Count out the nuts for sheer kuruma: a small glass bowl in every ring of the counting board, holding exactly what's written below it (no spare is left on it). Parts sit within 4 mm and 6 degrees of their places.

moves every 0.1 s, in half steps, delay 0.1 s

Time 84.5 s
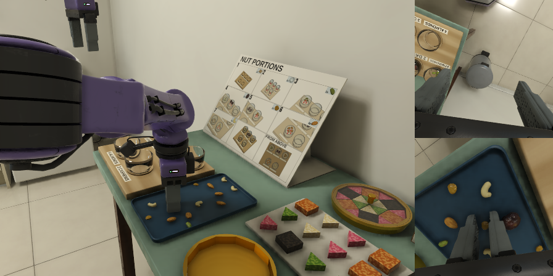C525 R481604385500600500480500598019e459521309 L410532474500600500432500573094e328469461

hold
hold
hold
hold
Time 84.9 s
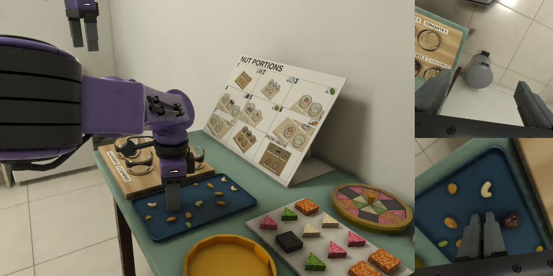C525 R481604385500600500480500598008e459521309 L410533474500600500432500573094e328469461

hold
R500500500500500500497
hold
hold
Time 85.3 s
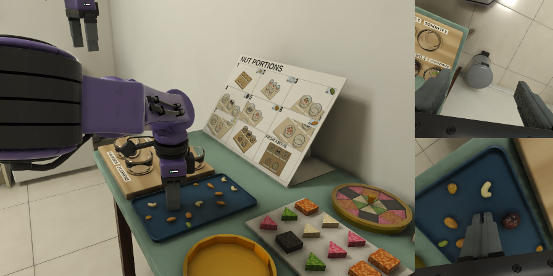C525 R481604385500600500480500598003e459521309 L410533474500600500432500573094e328469461

hold
hold
R500500500500500500496
hold
hold
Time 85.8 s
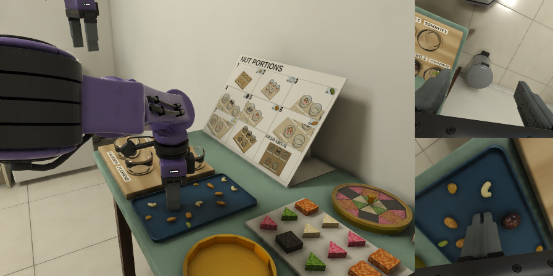C525 R481604385500600500480500598003e459521309 L410533474500600500432500573094e328469461

R500468500500500500508
R500436507
R506408539500496500500
R514404577500490500508
R524428622497486499500
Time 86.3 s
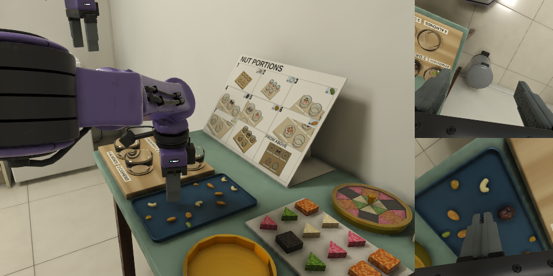C525 R481597386500600501480499598003e459519308 L410532474500600500432500573094e328469461

R530458657499482498500
R533484679500480500500
R529496681503478501500
R523500650503482501500
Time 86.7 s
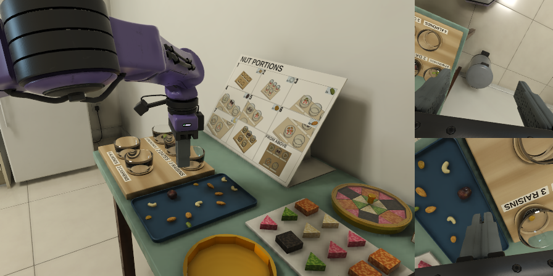C525 R485588403500600499473501596004e463511330 L410532474500600500432500573094e328469461

R515504607504488500500
R508518559503494498500
R506536527
R503554508
